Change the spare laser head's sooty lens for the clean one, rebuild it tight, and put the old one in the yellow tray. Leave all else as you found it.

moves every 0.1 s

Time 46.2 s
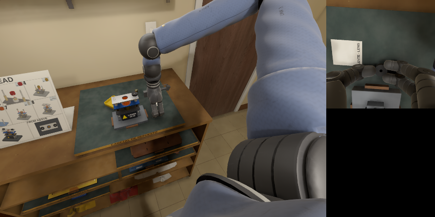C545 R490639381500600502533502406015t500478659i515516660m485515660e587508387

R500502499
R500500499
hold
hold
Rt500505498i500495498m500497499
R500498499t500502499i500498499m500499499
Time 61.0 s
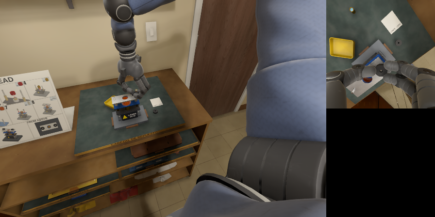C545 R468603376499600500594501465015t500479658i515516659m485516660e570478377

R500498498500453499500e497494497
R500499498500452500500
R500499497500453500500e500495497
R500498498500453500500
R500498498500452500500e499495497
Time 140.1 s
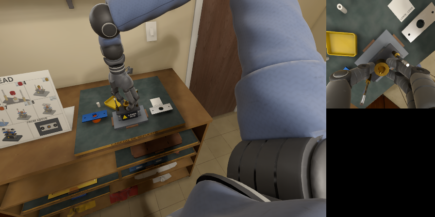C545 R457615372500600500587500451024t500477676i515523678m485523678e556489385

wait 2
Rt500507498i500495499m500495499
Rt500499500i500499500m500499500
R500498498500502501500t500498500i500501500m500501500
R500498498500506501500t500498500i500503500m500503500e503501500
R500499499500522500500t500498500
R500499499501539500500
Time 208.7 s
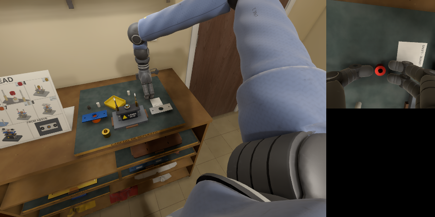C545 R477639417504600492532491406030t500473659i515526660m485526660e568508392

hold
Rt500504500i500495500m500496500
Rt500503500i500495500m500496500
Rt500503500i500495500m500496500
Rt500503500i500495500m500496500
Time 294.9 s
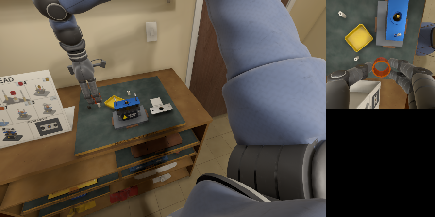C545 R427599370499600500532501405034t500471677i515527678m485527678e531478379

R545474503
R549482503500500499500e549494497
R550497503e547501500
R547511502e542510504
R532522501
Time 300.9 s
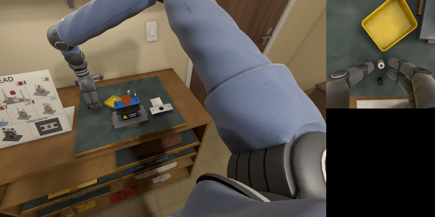C545 R408633394505600495532494406031t500473677i515527678m485526678e503502384

Rt500502500i500498500
Rt500505498i500496499m500496499
Rt500501500i500499500m500499500
Rt500503499i500498499m500498499
R500499499t500502501i500497501m500497501
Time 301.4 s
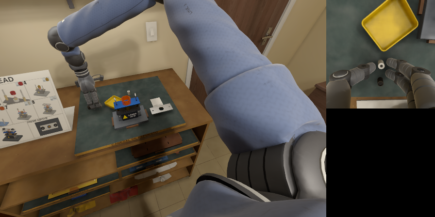C545 R408634394505600496532494406023t500477676i515523677m485523677e503502384

Rt500503501
Rt500503501i500497501m500497501
Rt500504500i500495500m500495500
Rt500505500i500494500m500494500
Rt500505500i500494500m500494500
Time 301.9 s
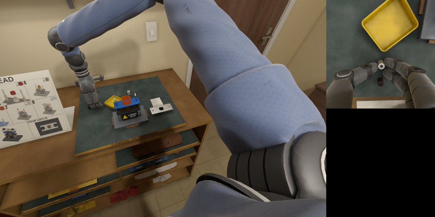C545 R408634394505600495532494406013t500482676i515517678m485517678e503502384

Rt500504500i500495500m500495500
Rt500505500i500494500m500494500
Rt500499500i500499500m500494500
Ri500500499m500494500
Rt500504498i500495498m500499499
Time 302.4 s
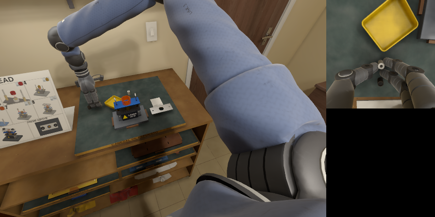C545 R408634394505600496532494406005t500484677i515515679m485508678e503502384

Rt500508498i500494498m500499498
Rt500507498
R500498498i500494498
R500493498i500493498
R501486498
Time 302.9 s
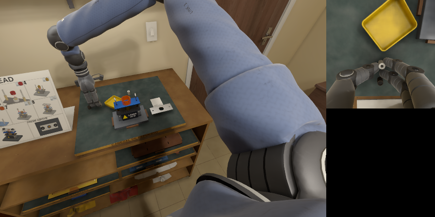C545 R408632394505600496532494406002t500487676i515515679m485508677e503502384

R505475495
R511466491e515480496
R519460485e523475496
R526458480e530475497
R530458477e533476497
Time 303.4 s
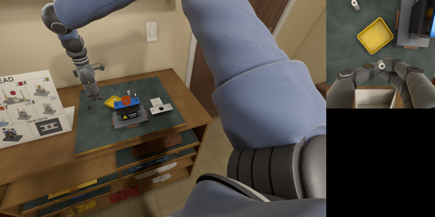C545 R417613387504600496532495406002t500486676i515515679m485508677e514490382

R532460476e535478496
R534463475e536479495
R534465475e537481495
R535465474e536482494
R535469473e536484494
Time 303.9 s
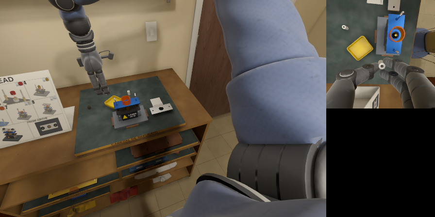C545 R436594374504600496532495406002t500486676i515515679m485508677e535477379

R531479476e530491496
R525490480e523497499
R514501488e511502502
R504507495
R500507499
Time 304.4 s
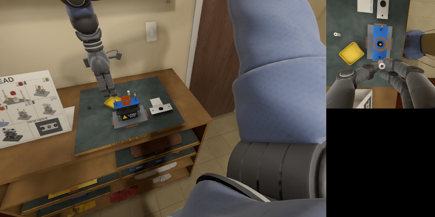C545 R444593368505600495532494406002t500486676i515515679m485508677e545475378

R499504499
R500501498
R500500498
hold
hold
hold
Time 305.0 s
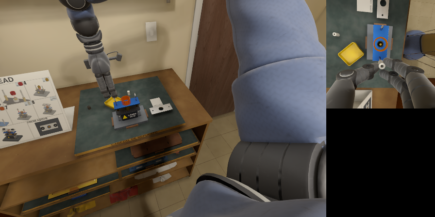C545 R444594368505600495532494406002t500486676i515515679m485508677e544476379

R500500499499501499500
R500500500497501498500
R499501500
R499502499
R500503498
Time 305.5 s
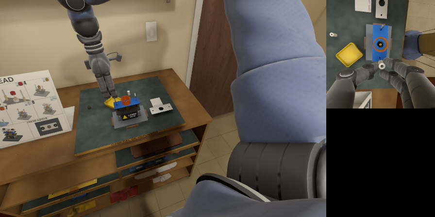C545 R444595368507599492531491406002t500486676i515515679m485508677e543477379

R500503499
R500503499
R499503499
hold
R500499498
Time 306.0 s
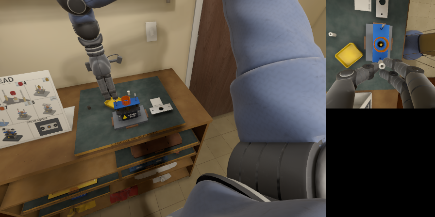C545 R444597368507599492531491406002t500487676i515515679m485508677e543478380

hold
hold
R500508498t500504499i500492497
R500516498
R500520499e495511505
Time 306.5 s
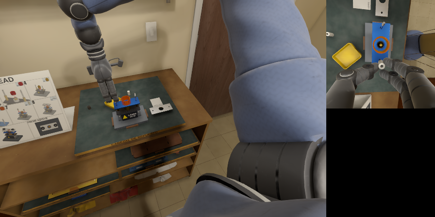C545 R444602368507599492531491406002t500486677i515514679m485508677e542481381

R499517499
R500512498
R500506498
R500502499
hold
hold
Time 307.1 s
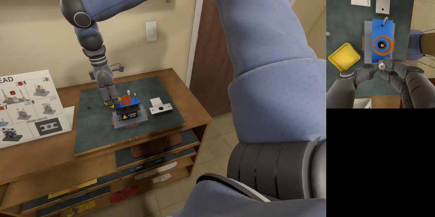C545 R444606368507599492531491405002t500486677i515514679m485508677e541483383

Rt500503499i500495498
R500498499t500501499i500498499
Rt500499500i500501500m500501500
R500497498t500498500i500502500m500503500
R500487498t500497500i500503500m500504500
R500475500501499500500t500496500i500504500m500505500
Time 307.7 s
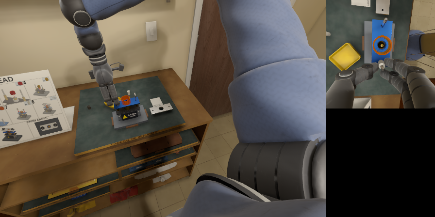C545 R444604368506599492531491406007t500484677i515517679m485510676e542482382

R500469510501496500500t500491500i500507499m500511501
R500471522500493500500t500493500i500505499m500510501e505486492
R501487537500491500500m500508501e502493496
R501503547501490501500e499503502
R501515550501491501500e496511507
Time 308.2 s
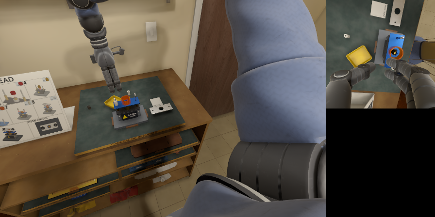C545 R445596384506600494544492410023t500476677i515523678m485521678e544477380

R501520549501491501500e493514508
R501525547502492500500e491516509
R501528544502492500500e489518510
R500530541502492501500i500499500e489520510
R500534538502492501500e490525512
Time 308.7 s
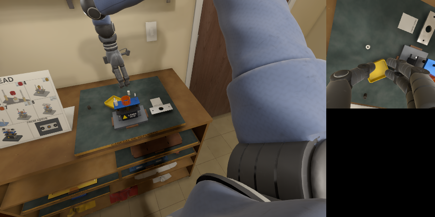C545 R446610409507600495557492418024t500476677i515523678m485522678e539485384

R501536532502492501500e495536517
R500536523501493501500e496536517
R500529512501496501500
R500517502
R500507497
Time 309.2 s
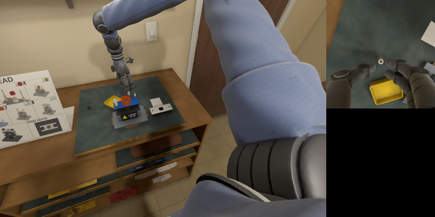C545 R446627420506600497565493424023t500476677i515522678m485522678e537498389

hold
hold
hold
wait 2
R500500499
R500504499
